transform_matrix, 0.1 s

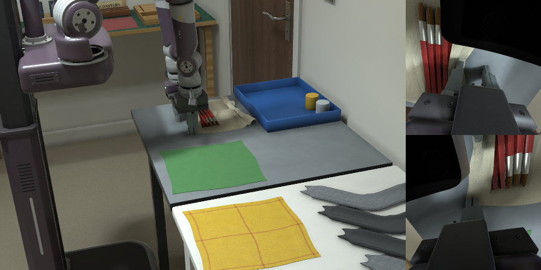R 363 -102 14, 0 5 -100, 100 0 0, 2. L 363 9 14, 5 -8 -100, -100 -1 -5, 38. Base. Camera 21 -1671 766, 21 88 -43, 97 -25 -5
right matrix: -0.004 1.000 0.003 0.363 0.998 0.004 0.055 -0.102 0.055 0.003 -0.998 0.014; gripper: 0.002
left matrix: 0.006 -0.999 0.049 0.363 -0.997 -0.010 -0.078 0.009 0.078 -0.049 -0.996 0.014; gripper: 0.038
base: 0.000 0.000 0.000

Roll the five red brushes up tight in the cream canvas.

right matrix: -0.004 1.000 0.003 0.364 0.998 0.004 0.055 -0.102 0.055 0.003 -0.998 0.014; gripper: 0.006
left matrix: 0.006 -0.999 0.048 0.368 -0.997 -0.009 -0.077 0.009 0.077 -0.048 -0.996 0.014; gripper: 0.045
